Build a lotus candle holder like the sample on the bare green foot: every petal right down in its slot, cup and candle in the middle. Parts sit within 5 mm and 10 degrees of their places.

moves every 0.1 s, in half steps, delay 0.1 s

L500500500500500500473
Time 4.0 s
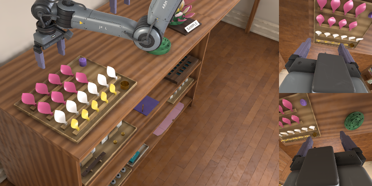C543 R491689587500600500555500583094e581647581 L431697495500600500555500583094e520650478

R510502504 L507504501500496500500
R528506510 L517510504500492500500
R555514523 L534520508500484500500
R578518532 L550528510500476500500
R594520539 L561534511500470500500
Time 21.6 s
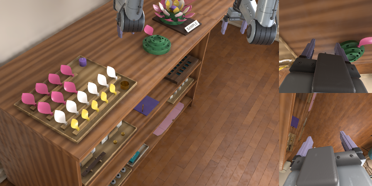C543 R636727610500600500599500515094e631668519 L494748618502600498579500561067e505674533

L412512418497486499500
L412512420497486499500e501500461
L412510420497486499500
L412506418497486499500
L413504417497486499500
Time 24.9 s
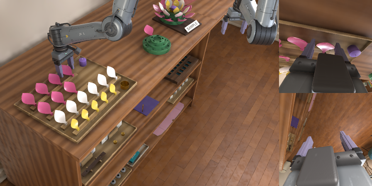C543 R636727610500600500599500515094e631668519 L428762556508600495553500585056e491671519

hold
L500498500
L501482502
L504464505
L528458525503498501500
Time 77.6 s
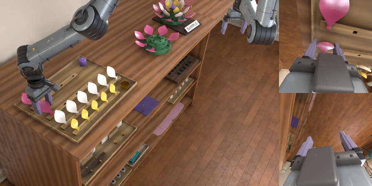C543 R636727610500600500599500515094e631668519 L416758491507600495553500585056e472647483

L530414524500516500500
L555426544500530500500e550484453
L577452565502544499500e554494464
L592478576502550499500e550500475
L596494579503552501500e545502483
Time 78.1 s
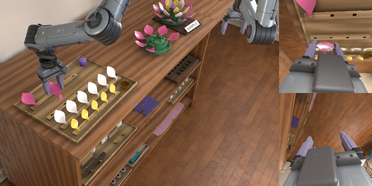C543 R636727610500600500599500515094e631669519 L432742505505600493577501564056e485643471

L597500581504554500500e539504490
L597502581504554498500
L595502582504552498500
L594500580504552500500
L594500580504554500500
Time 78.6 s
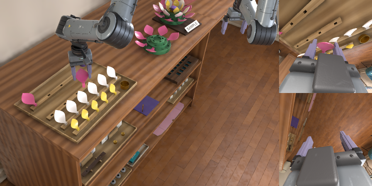C543 R636727610500600500599500515094e631668519 L458742527501600495598500519056e493644470

L596500579502554499500
L595500582502552499500
L595500582504552498500
L596500579504552498500
L594500580504552498500
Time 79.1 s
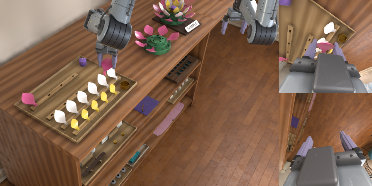C543 R636727610500600500599500515094e631668519 L485742550499600497595500468056e490650476

L594500580504552498500
L596500579504552498500
L596500579503552497500
L594502580501552497500
L597502581501552497500
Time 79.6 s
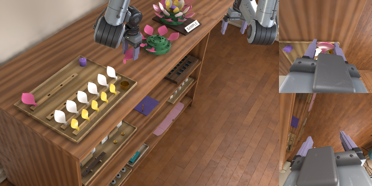C543 R636727610500600500599500515094e631668519 L511742572500600500567500426056e487662495

L596502579501552497500
L596504579503552497500
L596506579502552495500
L596506579500552496500
L598508580501552497500
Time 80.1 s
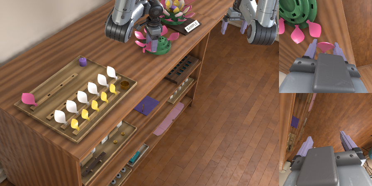C543 R636727610500600500599500515094e631668519 L537743594503600500523500403056e496673523

L596510579501552497500
L592514576500552496500
L587516568500548496500
L575520560499540498500
L557528548499530498500
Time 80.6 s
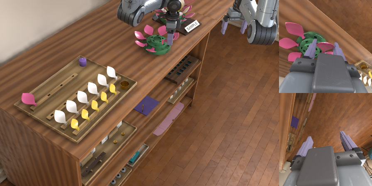C543 R636727610500600500599500515094e631668519 L561748614505600498477499403056e506671555

L540530533501522497500
L520530516501512497500
L506524504
L502514499
L500504500
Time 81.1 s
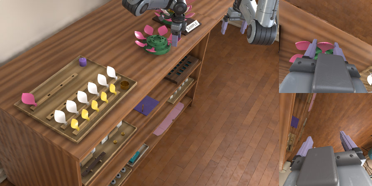C543 R636727610500600500599500515094e631668519 L567755619506600498467500406056e509668564

hold
hold
L500504500
L498506501
L498506501
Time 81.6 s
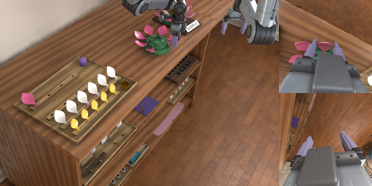C543 R636727610500600500599500515094e631668519 L567755619506600498467500406056e509668565

L498508501501500502500
L500510500502500504500
L500510500502500506500
L500512500503500507500
L500512500502500506500
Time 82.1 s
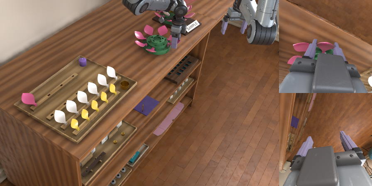C543 R636727610500600500599500515094e631668519 L567758619502600499467500406056e509667566

L500510500
L500508500
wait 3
L498500501500500500511
hold
hold
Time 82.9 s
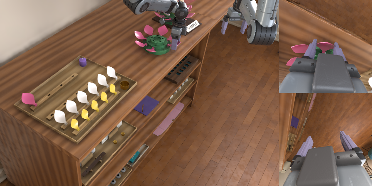C543 R636727610500600500599500515094e631668519 L567760619501600500467500406056e510667566

hold
hold
hold
L502492499
L502474499
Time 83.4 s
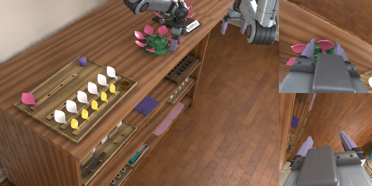C543 R636727610500600500599500515094e631668519 L567759619501600500467500406067e510667566

L484460487500492500500
L451456466500476500500
L420464449499464503500
L405478438499456503500
L401486435499452503500
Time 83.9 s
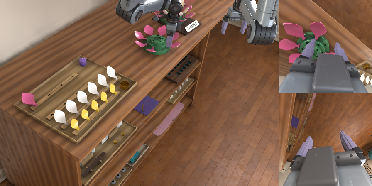C543 R636727610500600500599500515094e631668519 L552749610500600500491500400067e500672548

L398490432499450503500
L398494432499450503500
L398496432499450503500
L398496432499450503500
L399496434499452503500
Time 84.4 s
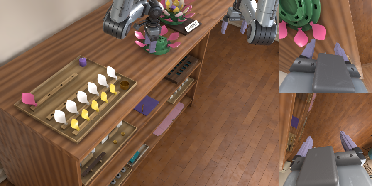C543 R636727610500600500599500515094e631668519 L524747591499600499538500407067e490671518

L399498434499452503500
L399498434499452503500
L401498433499452503500
L401500433498452501500e510470424
L401500433498450501500e521474435
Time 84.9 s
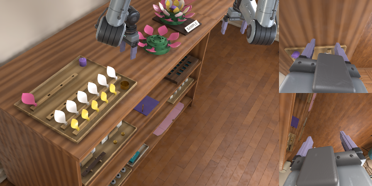C543 R636727610500600500599500515094e631668519 L497746572498600497575500434067e488663496

L401500433499450503500e521476446
L400500436499452503500e519482457
L401500433498452501500e516486472
L402500432498452501500e511490480
L401502433498452501500e506492489
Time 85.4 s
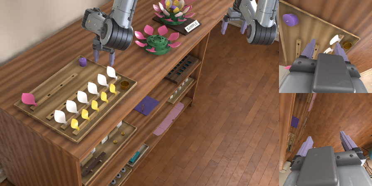C543 R636727610500600500599500515094e631668519 L469746553499600495597500476067e493658485

L401502433498452501500
L401502435498452501500
L400502436498452501500
L400502436498452501500
L401502435496452500500
